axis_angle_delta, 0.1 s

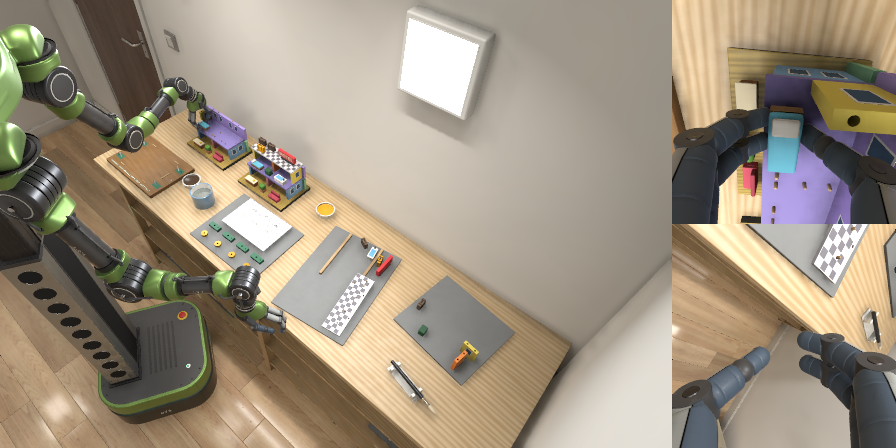R 553 -448 967, 51 -23 -83, 81 -20 55, 24, tips 0 -21 145, 12 20 147, -12 20 147. L 464 667 948, 1 -4 -100, 87 49 -1, 20, tips 0 19 144, 12 -18 146, -12 -18 145. Base. Camera 518 -1119 2233, 21 61 -76, 95 -31 1

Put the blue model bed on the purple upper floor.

right position: 0.0 0.0 0.0; gripper: 2.3; thumb: 0.0 0.0 0.0; index: 0.0 0.0 0.0; middle: 0.0 0.0 0.0
left position: 0.0 -0.1 -0.1; rotation: 0.45 -0.89 -0.01 0.3; gripper: 0.5; thumb: 0.0 -2.4 -1.1; index: 0.0 2.0 -0.8; middle: 0.0 2.0 -0.8
base: 0.0 0.0 0.0
